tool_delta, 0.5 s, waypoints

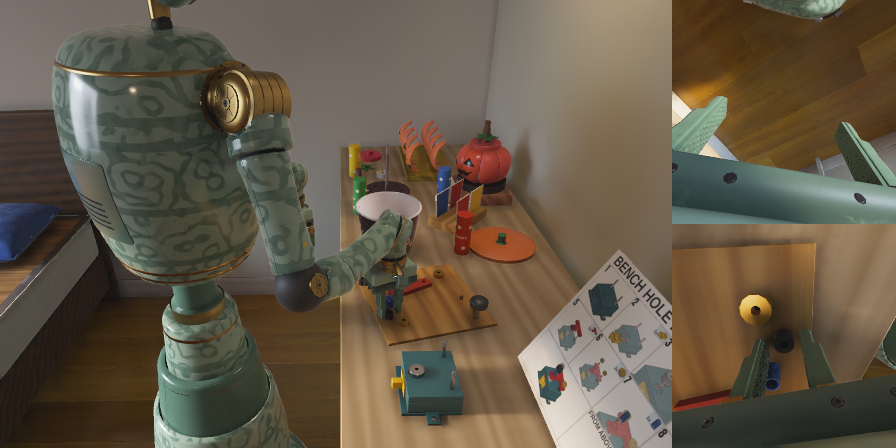R 102 741 948, 0 100 0, -91 -1 -41, 32. L -135 742 1253, 0 100 0, -72 0 69, 110. Base. Camera 773, -1 48 88, 100 3 0

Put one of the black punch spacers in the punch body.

R500500506500500500500 L500500500 B500500500
